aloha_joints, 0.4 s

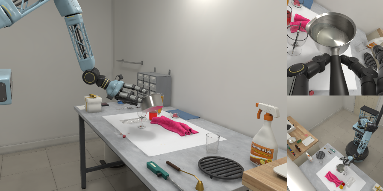R joints -42 52 -11 115 -115 45 -135, 759 205 195, 79 -34 -51, -5 -86 50, 18, tips 0 -22 175, 30 95 176, 0 19 177, -30 94 176. Torso joints 612. Camera 197 -891 479, 48 86 -20, 87 -48 2
[-0.725, 0.899, -0.198, 2.016, -2.011, 0.787, -2.362, 0.12, 0.000, -0.022, 0.175, 0.030, 0.095, 0.176, 0.000, 0.019, 0.177, -0.030, 0.094, 0.176, 0.612]

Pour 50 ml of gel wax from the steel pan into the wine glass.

[-0.779, 0.935, -0.214, 1.981, -1.921, 0.842, -2.456, 0.02, 0.000, 0.000, 0.165, 0.030, 0.095, 0.176, 0.000, -0.013, 0.161, -0.030, 0.094, 0.176, 0.612]
